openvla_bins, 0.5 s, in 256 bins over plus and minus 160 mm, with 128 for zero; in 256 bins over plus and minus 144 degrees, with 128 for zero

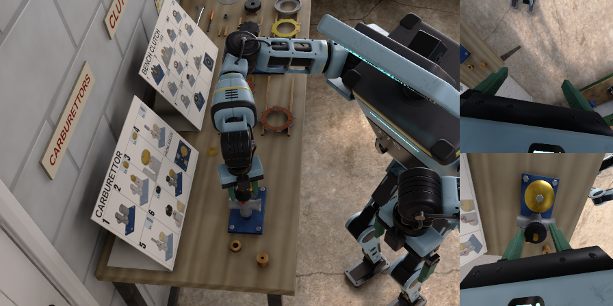R 38 110 1401, 11 62 78, 97 -24 6, 52. L 340 200 1020, 11 62 77, 54 62 -57, 110. Base. Camera 1286, -11 -62 -77

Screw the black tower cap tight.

128 128 128 126 118 116 120 128 128 128 128 128 128 255 128 128 128
